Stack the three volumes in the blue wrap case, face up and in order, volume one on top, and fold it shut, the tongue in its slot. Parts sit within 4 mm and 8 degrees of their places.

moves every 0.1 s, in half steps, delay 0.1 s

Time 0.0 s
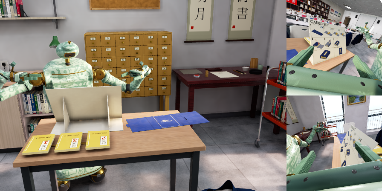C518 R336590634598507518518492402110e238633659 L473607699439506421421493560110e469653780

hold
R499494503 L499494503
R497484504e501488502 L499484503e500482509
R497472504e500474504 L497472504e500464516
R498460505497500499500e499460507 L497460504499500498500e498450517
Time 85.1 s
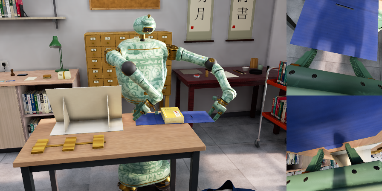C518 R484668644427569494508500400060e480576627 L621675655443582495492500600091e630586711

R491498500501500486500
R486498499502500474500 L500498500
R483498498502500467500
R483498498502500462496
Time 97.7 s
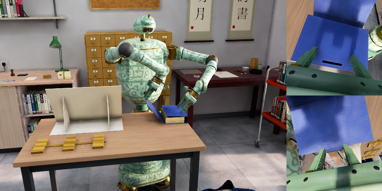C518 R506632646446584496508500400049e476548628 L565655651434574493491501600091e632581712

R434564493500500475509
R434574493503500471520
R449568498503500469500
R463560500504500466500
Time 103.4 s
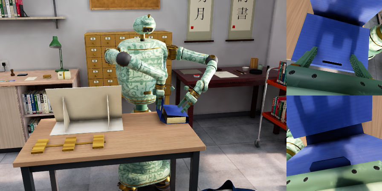C518 R527649648496600500509500400074e468562622 L566655651434574493491501600091e632581713

R513496502504500461500 L500500500
R514496501504500461500
R516498500504502461500
R517498502504502461500
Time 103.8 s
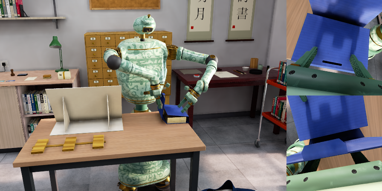C518 R530648648521598502509501400074e457566619 L567655651433574493491501600091e632581713

R524500503502500462500
R533500502503500464500
R543504504503500471500
R545510503501500481500
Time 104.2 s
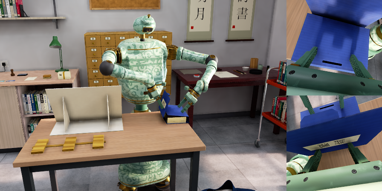C518 R535648648546589505509501400074e447575619 L567655651434574493491500600091e632581713

R543514504501500490500
R536518503
R525516504
R517512502499500498500e519504501
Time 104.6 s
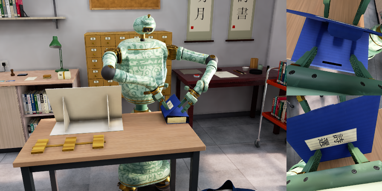C518 R543651649554584505509501400074e450581620 L567655651434574493491500600091e632581713

R508506502e512500500
Re503500501
hold
hold
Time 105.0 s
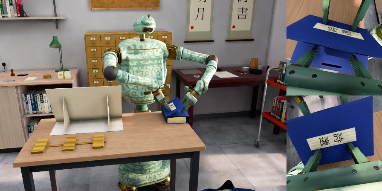C518 R546652649554584505509500400074e453582620 L567655651434574493491500600091e632581712

hold
L505494502499500503500
L513490502498500505500
L527490503499500507500
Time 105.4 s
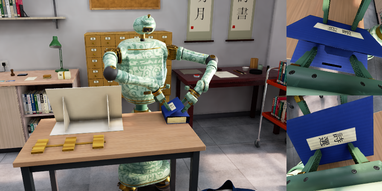C518 R545652649554584505509500400074e453582620 L568654651432573493491501600091e632581714

L539492504500500509500
L548496504499500510500
R501502502 L549502505499500510500
R503504501 L544506506499500510500
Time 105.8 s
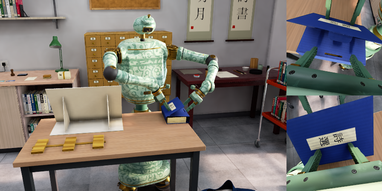C518 R546652649554584505509500400074e453582620 L577653652428568492490501600091e633582718

R505508502 L532510505500500509500
R508510502 L524510503499500507500
R510512501 L519512501500500504500
R508510502 L514510501500500504500
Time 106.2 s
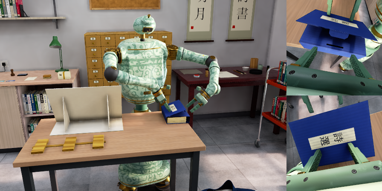C518 R547654649554584505509500400074e454583621 L583655653424564492490501600091e633584719

R505506502 L510508501
L505504502
R501502502
hold
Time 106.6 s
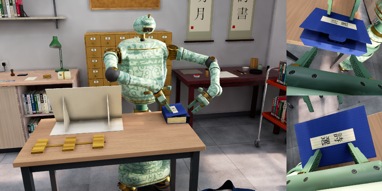C518 R548655649554584505509500400074e455584621 L585656653423563492490500600091e633585719

hold
hold
R501502502
R503502501500498500500
R504504503
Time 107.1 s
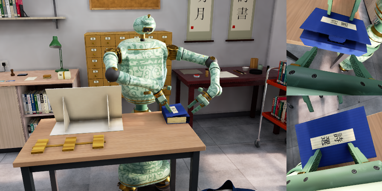C518 R548655649554584505509500400074e455584621 L585656653423563492490500600091e633585719

R503506501
R503508501
R501508502
R501508502 L500500500
